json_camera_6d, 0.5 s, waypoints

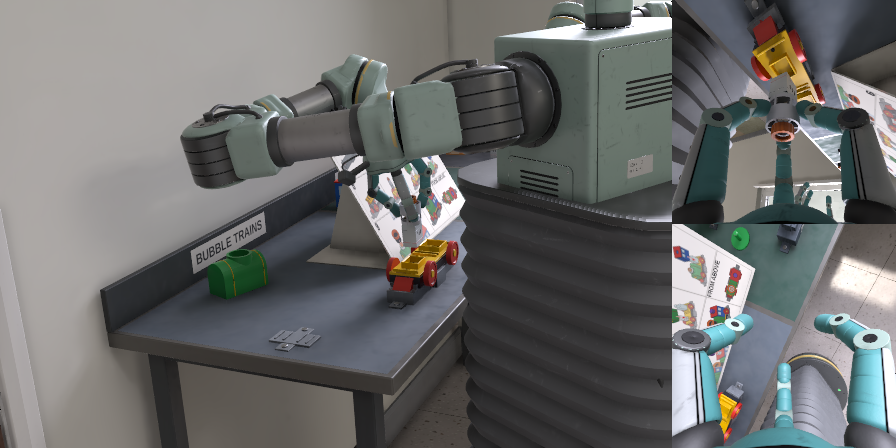R 398 -185 1769, -11 73 67, 80 47 -38, 74, tips 0 -45 147, 39 22 147, -39 22 146. L 125 -27 1493, 36 82 44, -85 9 52, 30, tips 0 23 146, 21 -12 145, -19 -11 145. Base. Camera 566, -7 -95 -29
{"right": {"position": [0.398, -0.185, 1.769], "rotation": [0.596, -0.489, 0.637, 0.795, 0.471, -0.381], "gripper": 0.074, "thumb": [0.000, -0.045, 0.147], "index": [0.039, 0.022, 0.147], "middle": [-0.039, 0.022, 0.146]}, "left": {"position": [0.125, -0.027, 1.493], "rotation": [-0.386, 0.563, -0.731, -0.850, 0.092, 0.519], "gripper": 0.030, "thumb": [0.000, 0.023, 0.146], "index": [0.021, -0.012, 0.145], "middle": [-0.019, -0.011, 0.145]}, "base": [0.000, 0.000, 0.000]}

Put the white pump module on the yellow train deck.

{"right": {"position": [0.397, -0.185, 1.769], "rotation": [0.595, -0.489, 0.637, 0.795, 0.471, -0.381], "gripper": 0.074, "thumb": [0.000, -0.045, 0.147], "index": [0.039, 0.023, 0.147], "middle": [-0.039, 0.023, 0.146]}, "left": {"position": [0.129, 0.010, 1.504], "rotation": [-0.399, 0.520, -0.755, -0.857, 0.080, 0.509], "gripper": 0.015, "thumb": [0.000, 0.004, 0.137], "index": [-0.002, 0.003, 0.131], "middle": [0.002, 0.001, 0.134]}, "base": [0.000, 0.000, 0.000]}
